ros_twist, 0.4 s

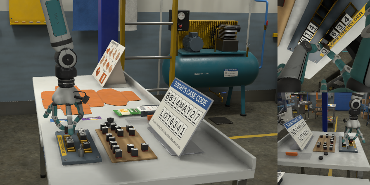R 460 -3 61, 0 -1 -100, -92 39 0, 86, tips 0 -19 147, 111 -36 130, 9 14 147, -69 95 129, -111 -36 130. Base. Camera 178 -1453 563, 35 90 -25, 93 -35 2

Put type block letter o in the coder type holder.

twist: {linear: {x: 0.000, y: -0.004, z: -0.046}, angular: {x: 0.00, y: 0.00, z: 0.02}}
gripper: {position: 0.071}
thumb: {thumb_x: 0.000, thumb_y: 0.000, thumb_z: 0.000}
index: {index_x: 0.000, index_y: 0.000, index_z: 0.000}
middle: {middle_x: 0.000, middle_y: 0.000, middle_z: 0.000}
ring: {ring_x: 0.000, ring_y: 0.000, ring_z: 0.000}
little: {little_x: 0.000, little_y: 0.000, little_z: 0.000}
cmd_vel: {linear: {x: 0.000, y: 0.000}, angular: {z: 0.000}}
